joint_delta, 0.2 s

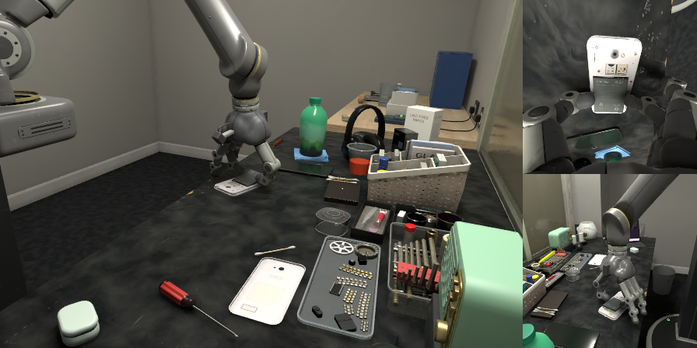R joints 25 42 -43 116 47 50 167, 341 -420 768, 18 0 -98, 32 94 6, 45, tips 0 -36 158, 30 95 177, 0 32 160, -30 97 176. Torso joints 669. Camera -440 -765 1089, 87 35 -34, 39 -92 4

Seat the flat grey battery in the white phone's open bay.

R495503494502507501493485t500505498i500500500m500491496r500500500
